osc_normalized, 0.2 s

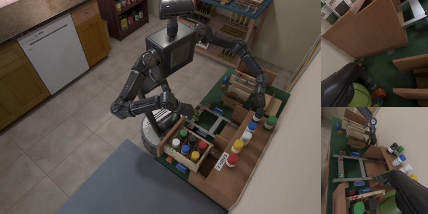R 408 -258 264, 0 0 -100, 48 88 0, 96, tips 15 -12 123, 21 106 124, 4 106 125, -13 107 122, -28 104 102. L 569 275 25, 0 0 -100, -67 74 0, 6, tips 15 -27 125, 16 -53 126, 6 -43 73, -10 -40 65, -21 -39 59. Base. Camera 823 -783 1213, -46 40 -79, 66 75 -1

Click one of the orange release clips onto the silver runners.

[0.000, 0.000, 0.000, 0.000, 0.000, 0.000, -1.00, 0.000, 0.000, 0.000, 0.000, 0.000, 0.000, 0.000, 0.000, 0.000, 0.000, 0.000, 0.000, 0.000, 0.000, 0.000, 0.004, 0.000, 0.003, 0.000, 0.000, 0.000, 1.00, 0.008, -0.078, -0.039, 0.014, 0.061, -0.036, 0.000, 0.000, -0.006, 0.000, 0.001, -0.008, 0.003, 0.003, -0.007, 0.000, 0.000, 0.000]
